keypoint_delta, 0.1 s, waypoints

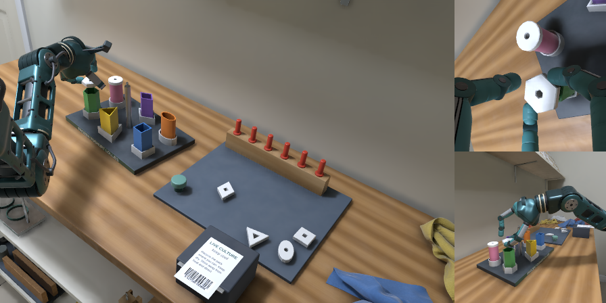R -317 569 1031, 16 74 65, -16 67 -73, 38, tips 0 -20 150, 26 15 152, -27 15 152. Base. Camera 711, 6 61 79, 100 -10 0

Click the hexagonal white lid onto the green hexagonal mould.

R497505503497510490502490512t500500500i490494496m510494496 B500500500
